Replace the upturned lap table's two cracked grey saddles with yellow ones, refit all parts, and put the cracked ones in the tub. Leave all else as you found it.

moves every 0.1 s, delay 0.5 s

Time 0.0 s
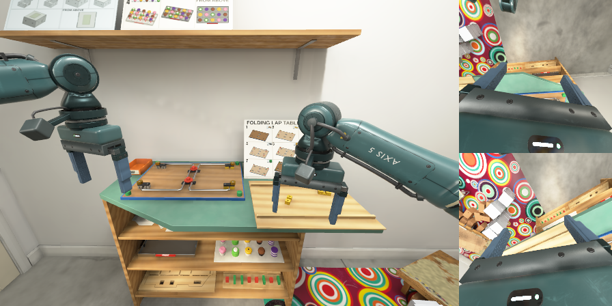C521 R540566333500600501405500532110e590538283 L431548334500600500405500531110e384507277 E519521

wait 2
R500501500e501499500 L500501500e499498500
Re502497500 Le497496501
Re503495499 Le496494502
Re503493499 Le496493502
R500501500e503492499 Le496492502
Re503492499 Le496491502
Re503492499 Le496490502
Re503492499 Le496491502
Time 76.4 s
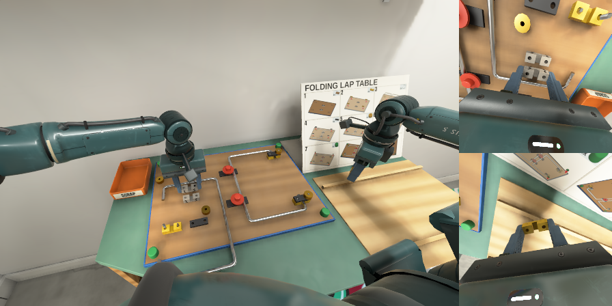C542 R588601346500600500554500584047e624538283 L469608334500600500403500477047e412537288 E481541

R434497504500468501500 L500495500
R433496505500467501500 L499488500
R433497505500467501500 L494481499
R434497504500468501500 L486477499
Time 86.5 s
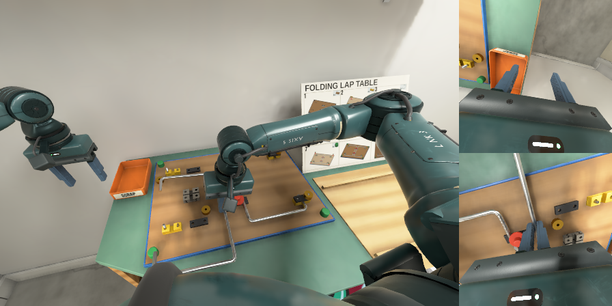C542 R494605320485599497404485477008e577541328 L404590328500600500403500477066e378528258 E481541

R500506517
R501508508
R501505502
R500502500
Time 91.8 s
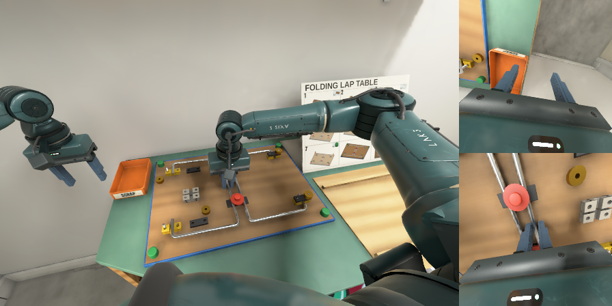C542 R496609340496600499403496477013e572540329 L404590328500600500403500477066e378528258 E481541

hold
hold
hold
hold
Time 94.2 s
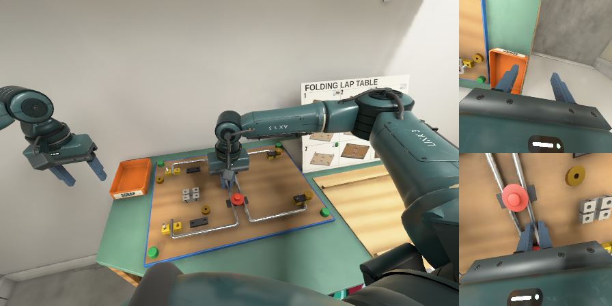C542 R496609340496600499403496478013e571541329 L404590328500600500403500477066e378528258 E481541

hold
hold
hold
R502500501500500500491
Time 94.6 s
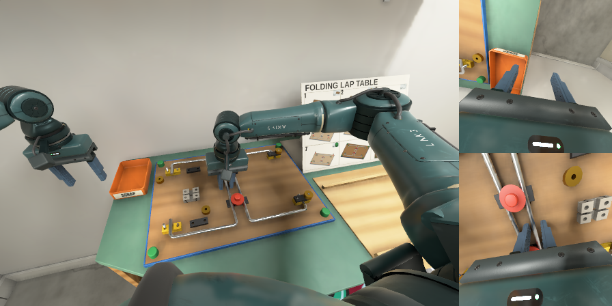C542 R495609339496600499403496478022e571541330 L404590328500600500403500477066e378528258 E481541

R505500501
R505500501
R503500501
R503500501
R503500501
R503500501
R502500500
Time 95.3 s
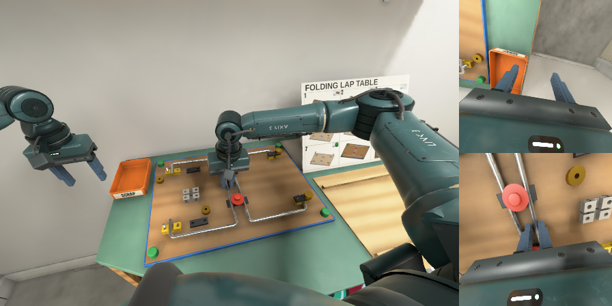C542 R497609340496600499403496477013e572541329 L404590328500600500403500477066e378528258 E481541

R500500500
R497500499
R496500499
R496500499
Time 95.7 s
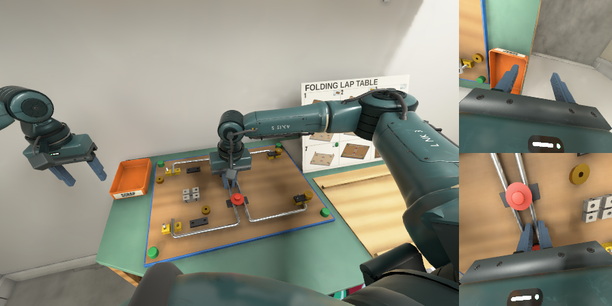C542 R498609340496600499403496477013e573541329 L404590328500600500403500477066e378528258 E481541

hold
R498500499
R497500499
R496500499500500500509
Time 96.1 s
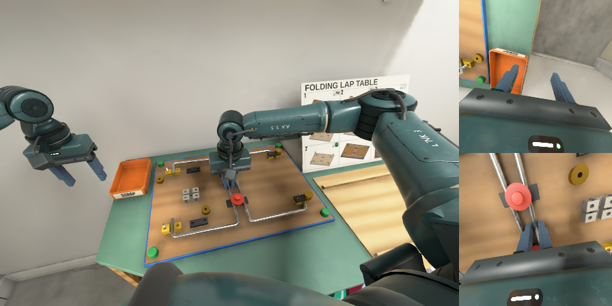C542 R497609340496600499403496477013e573541329 L404590328500600500403500477066e378528258 E481541

hold
hold
hold
hold
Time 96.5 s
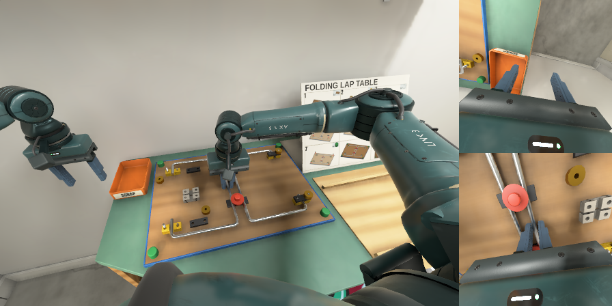C542 R496609340496600499403496478013e572541329 L404590328500600500403500477066e378528258 E481541

hold
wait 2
R500494500 L506501503500500500497
R500487500 L514502506
R499478499 L526504512
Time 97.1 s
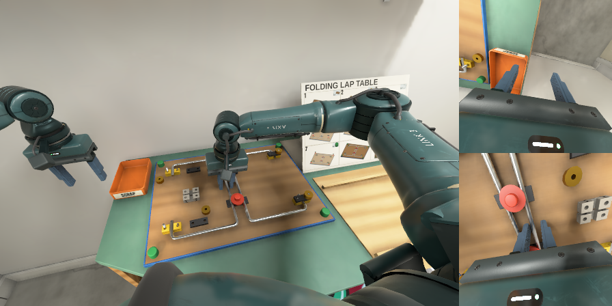C542 R495609339496600499403496478022e571541330 L404590328500600500403500477066e378528258 E481541

R497474494500500500540 L537505518
R491480485500500499540 L548507523e527499532
R484489474500500499538 L556508526
R477496462500500499500 L560509528
R474501455500500498500 L560510527
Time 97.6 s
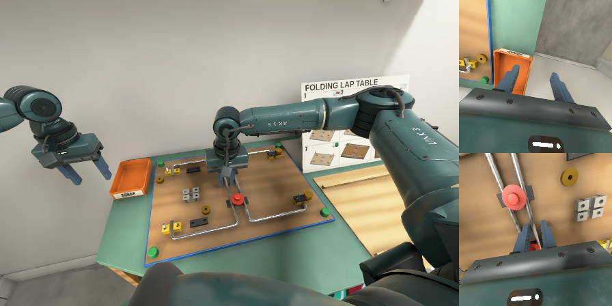C542 R495603339496600499403496478022e571538330 L410591331500600500403500476063e381529262 E481541

R475502456501500498500 L560509528e551506533
R479502464e468498502 L558509527
R485501475500499499500e477496501 L553507525
R491500485 L543506520500501500500
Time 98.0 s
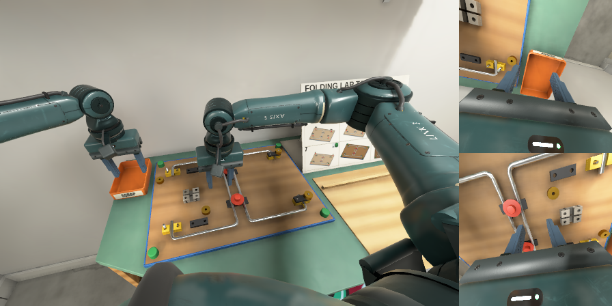C542 R488598328497600499403497478053e565536331 L433595342500600500403500476063e395530278 E481541

R496500492 L529505514
L517503509
L507502504501500500500
hold
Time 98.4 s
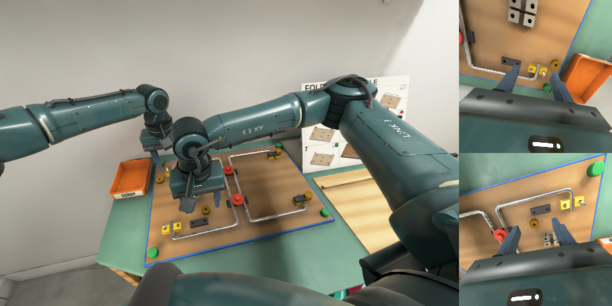C542 R479599312500600501403500477064e552535332 L459598354500600500403500476063e419534291 E481541

hold
hold
hold
R499506500 L500504500
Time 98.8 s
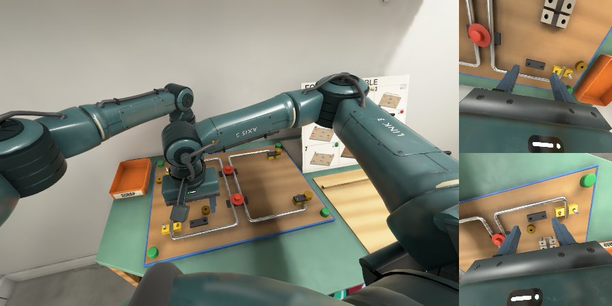C542 R478598310500600500403500477064e550535332 L467600358500600499403500477063e430536293 E481541

R498512500 L500511499
R498520499 L500519499
R499525499 L499523499
R499522500 L500521500
R500514500500500500477 L500513500500500500478
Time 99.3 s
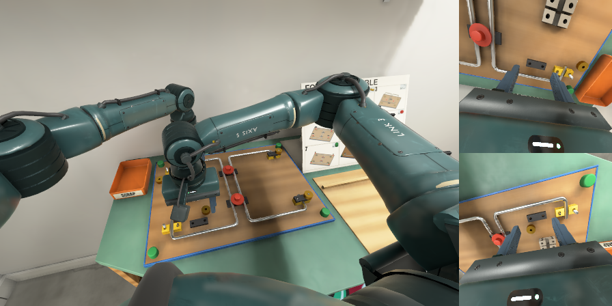C542 R478599310500600500403500477064e550535332 L468600358500600500403500477063e430536293 E481541

R500507500 L500506500
R500503500 L500503500
hold
hold
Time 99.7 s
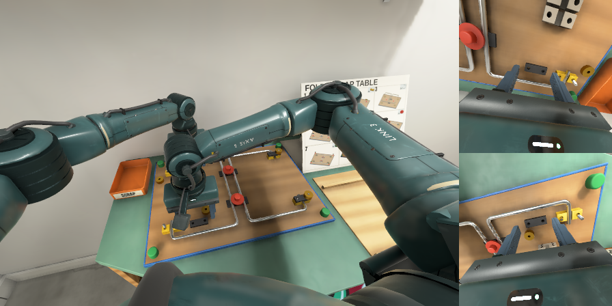C542 R478608310500600500403500477064e549540332 L467608358500600500403500477063e430541293 E481541

hold
R500495500 L500496500
R499489500 L499489500
R495481499 L494480499
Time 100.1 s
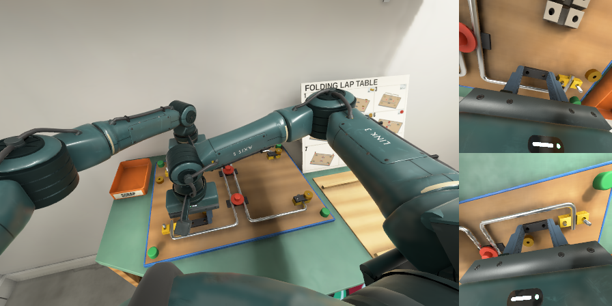C542 R478610310500600500403500477047e548541332 L467610358500600500403500477047e431542293 E481541

R489476497 L488475497e484483498
R477477494 L476477495e476482494
R467482492 L467482494
R467489492 L467489494
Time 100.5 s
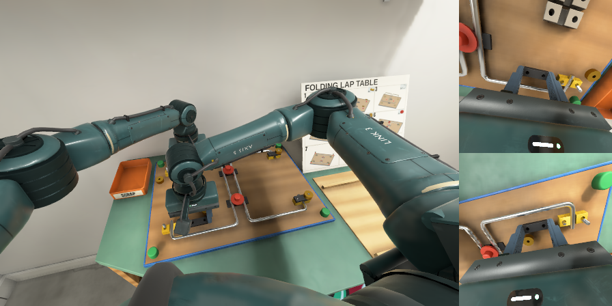C542 R477608310500600500403500477047e549540332 L467608358500600500403500477047e430541293 E481541

R475495494 L475495495
R486502497 L486503497500500500500
R495507499 L495508499
R499506500 L499507500
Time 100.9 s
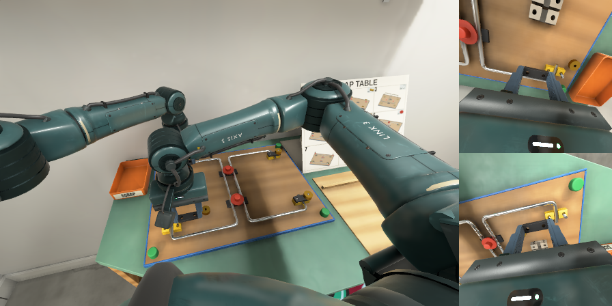C542 R468599308500600500403500477047e539536331 L458599356500600500403500477047e420535291 E481541

R500502500
hold
hold
hold
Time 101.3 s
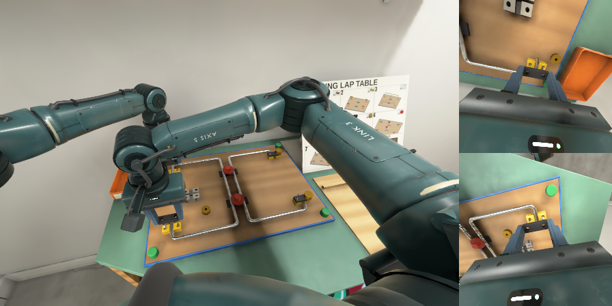C542 R461599306500600500403500477047e532536330 L451599354500600500403500477047e414535289 E481541

R500504500 L500503500
R499507500 L499506500
R499506500 L499507500
R500504500 L499504500
R500503501 L500502501
L500501502
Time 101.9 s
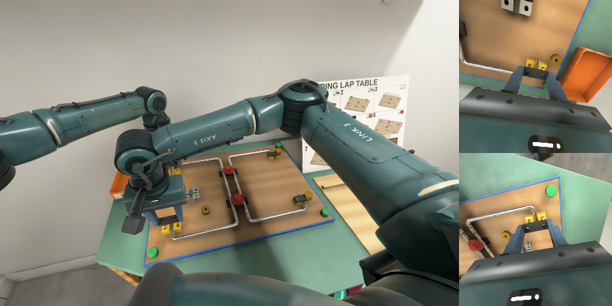C542 R461600306500600500403500477047e532537330 L451600354500600500403500477047e414536289 E481541

R499501501 L499501501
R498501500
R499501499 L499501499
R499501498
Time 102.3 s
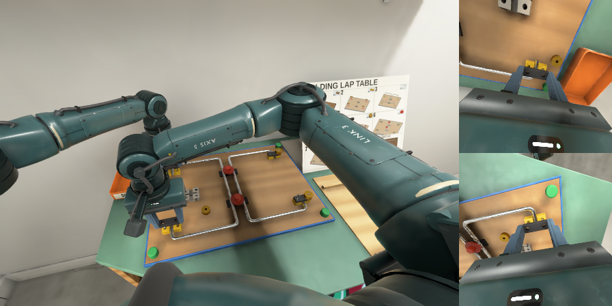C542 R461602306500600500403500477047e532538330 L450602354500600500403500477047e414537289 E481541

R500500499 L501501499
R501500499 L502500500
R501500501 L501500501
R501501502 L500501502
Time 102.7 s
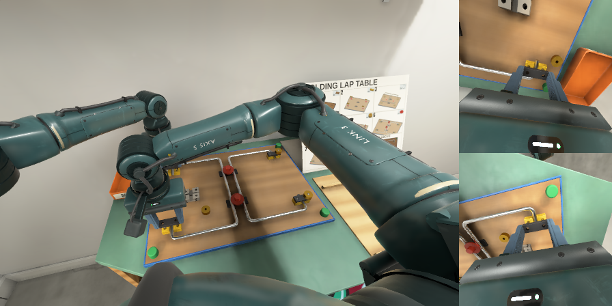C542 R461602306500600500403500477047e532538329 L450603354500600500403500477047e414537289 E481541

R500502501 L500502501
R499503500 L499503500
hold
R499501500
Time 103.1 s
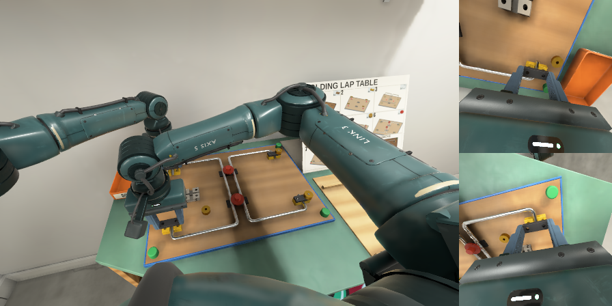C542 R461603306500600500403500477047e532538330 L451603354500600500403500477047e414537289 E481541

hold
hold
R500503500 L500503500
R500507500 L500507500
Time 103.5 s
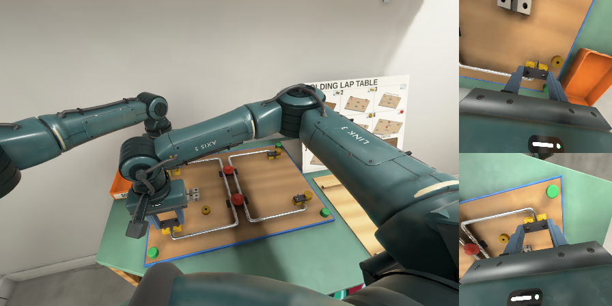C542 R461603306500600500403500477047e532539330 L450604354500600500403500477047e414538289 E481541

R500509500 L500509500
R500507500 L500508500
R499504500
hold
hold
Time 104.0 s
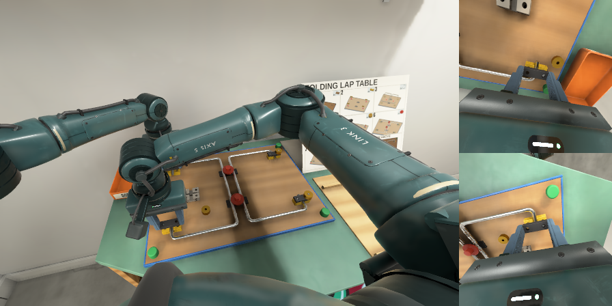C542 R461605306500600500403500477047e532540329 L450605354500600500403500477047e414538289 E481541

hold
R500501500500500500517 L500501500500500500517
hold
hold
hold
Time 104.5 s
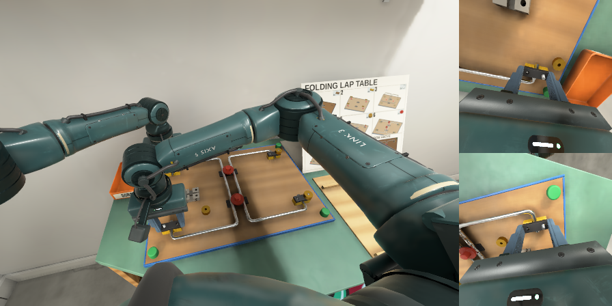C542 R461607306500600500403500477047e531541329 L450607354500600500403500477047e415539289 E481541

L500500500
hold
hold
R500494500 L500494500e500493501
R500488501 L499488500
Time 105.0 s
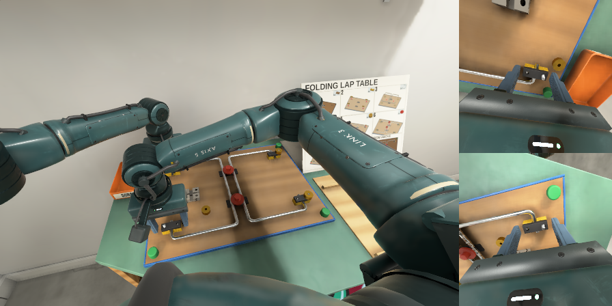C542 R461607306500600500403500477064e532541329 L450607354500600500403500477064e415539289 E481541

R505482503 L497483497
R511479507500500500474 L493483493500500500474
R522486514 L486488486
R532495520 L481494481
R535500521 L484497484
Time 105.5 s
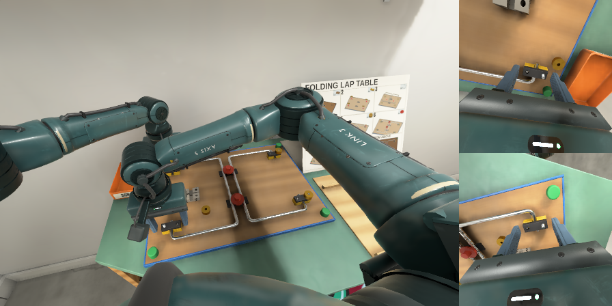C542 R461604306500600500403500477064e532539329 L450604354500600500403500477064e415537289 E481541

R533502520 L490499489
R525502515 L495500494
R516501509
R507500504e508497500
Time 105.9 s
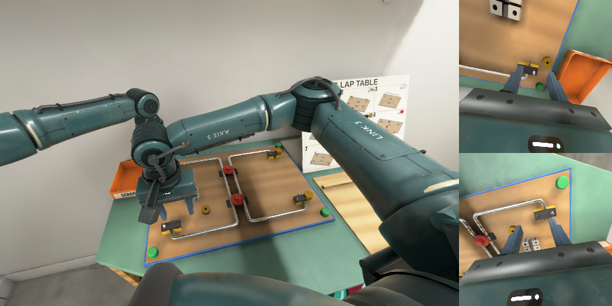C542 R470598312500600500403500477045e543536332 L444599349500600500403500477040e406533285 E481541

Re502496500
hold
hold
hold
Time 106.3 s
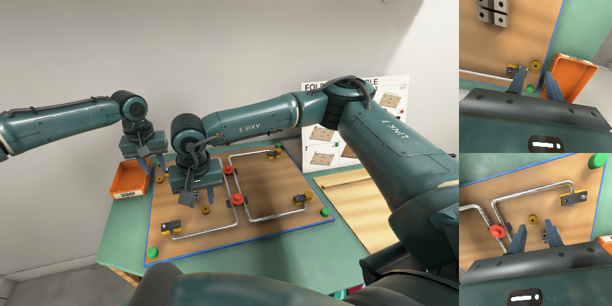C542 R481599318500600500403500477038e555536332 L442599346500600500403500477038e402533282 E481541

R500500500
hold
hold
R500505500 L500505500
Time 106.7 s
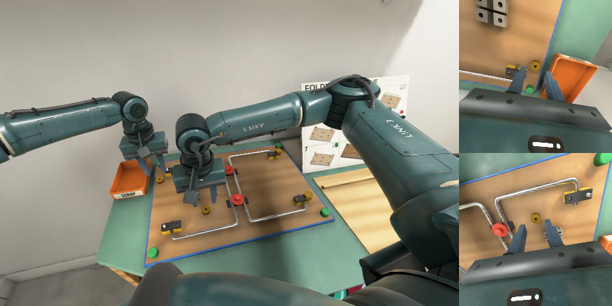C542 R481599319500600500403500477038e555535332 L442599346500600500403500477038e402533282 E481541

R500511500 L500512501
R500519500 L500520501
R500524501 L500524501
R500520500 L500521501
R500513500500500500477 L500513500500500500477e501503500
R500506500 L499506500
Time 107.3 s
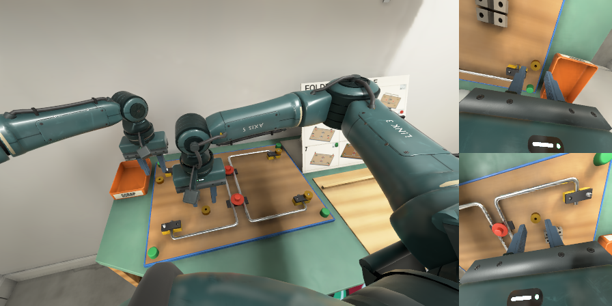C542 R481601319500600500403500477038e555537332 L442601346500600500403500477038e402535283 E481541

R500503500 L500502500
L500502500
hold
hold
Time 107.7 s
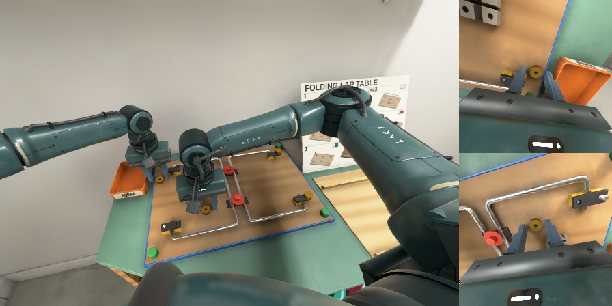C542 R481609319500600500403500477036e555541332 L442610346500600500403500477038e403539283 E481541

R500495500 L500495500
R499488500 L500489500500499500500
R496479498500495500500 L500484501500495500500
R492476495500487500500 L501483502500488500500
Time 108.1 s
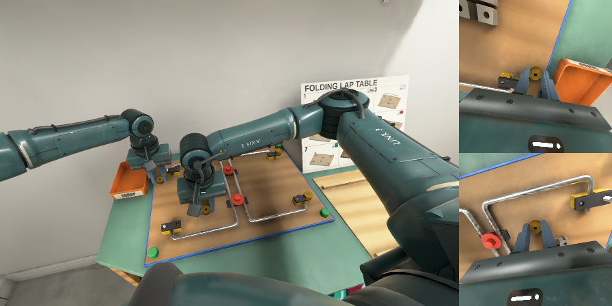C542 R481610319500600500403500477022e554542332 L442611346500600500403500477023e403539284 E481541

R484481491500475500500 L502487504500476500500
R477489488499465500500 L504492505500466500500
R473492485499459500500 L504494506500459500500e508493505
R471491483500455501500 L504494507500455500500
R470491483500454501500 L505494507500453500500
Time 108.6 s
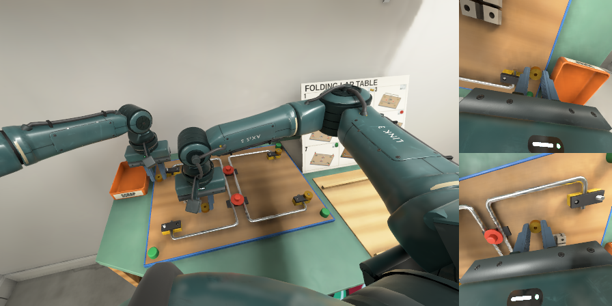C542 R480604318500600500404500471022e553538332 L442606346500600500404500472023e403536283 E481541

R471493484500456501500 L505494507500452500500
R477497487500464501500 L505493507500453500500e509494504
R484501491500475500500 L504494507499455500500e509494503
R491506495500485500500 L504495506500460500500e508496504
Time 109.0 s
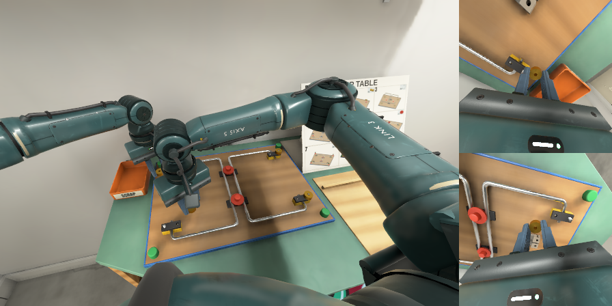C542 R470599312500600500433500425022e541536331 L443602349500600500432500426023e406534285 E481541

R497510498 L503498504500469500500e506497503
R500508500500499501500 L502502503500481500500
R500503500 L502506502500491500500
L500506500
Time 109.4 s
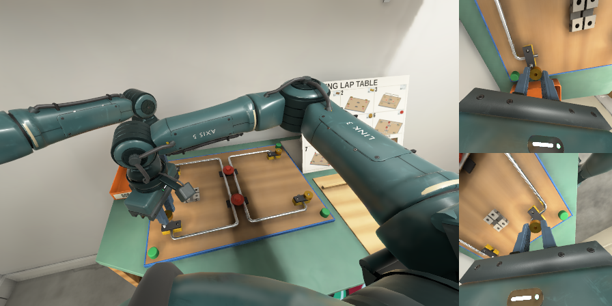C542 R459596306500600500487500401022e530536329 L445599352500600500498500400023e410532287 E481541

L499502500500499500500
hold
hold
hold
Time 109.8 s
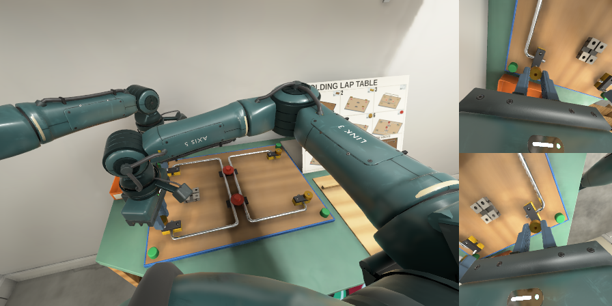C542 R457599305499600500496500400022e529537329 L447599354500600500537500407023e412532288 E481541

R500503499 L500502499
R500506498 L499504499
R500506498 L499505500
R500504500 L499504500
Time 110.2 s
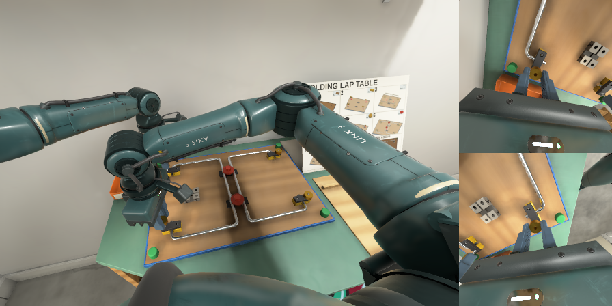C542 R457600305499600500496500400022e529537329 L446600354500600500538500408023e412532288 E481541

R500502501 L500502501
R499501502 L500501501
R499500501 L500501500
R498500499 L499501499
R499500498 L499501498
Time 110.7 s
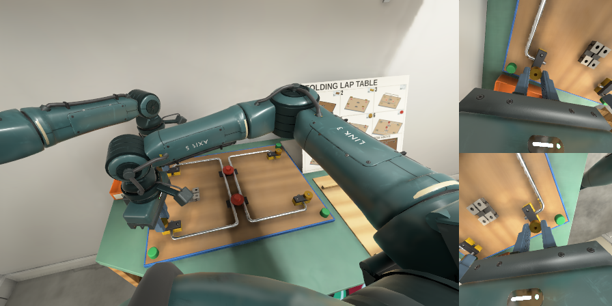C542 R457602305500600500496500400022e529539329 L446602353500600500538500408023e412533288 E481541

R500500498 L500501497
R501501498 L501501498
R502501499 L502502500
R502501500 L502502501
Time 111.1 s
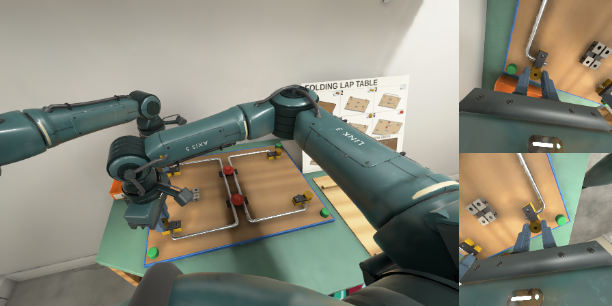C542 R457602305500600500496500400022e528539329 L446602354500600500538500408023e412534288 E481541

R501501501 L502502502
R500502500499500499500 L499501501
R499502499 L499502500
hold
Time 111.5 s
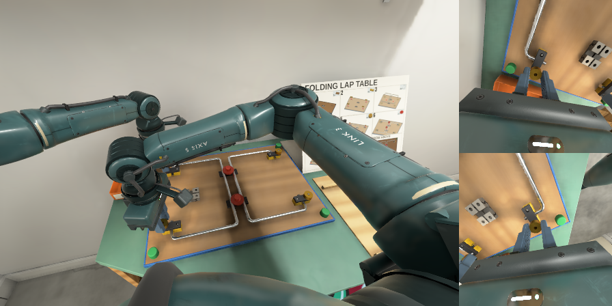C542 R457602305499600501496501400022e529539329 L446602353500600500538500408023e411533288 E481541

R500501500
hold
hold
R500501500 L499501500
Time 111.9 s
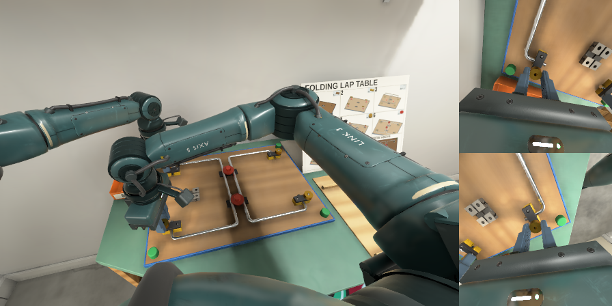C542 R457603305500600500496500400022e528539328 L446603353500600500538500408023e412534288 E481541

R500502500500503500500 L499502500500503500500
R500502499500518500500 L500502500500518500500
R500501499500536500500 L500500501501536500500
R500501499500547499500 L500500501501547500500e499500499
R500501499500552499500 L499500501501552500500
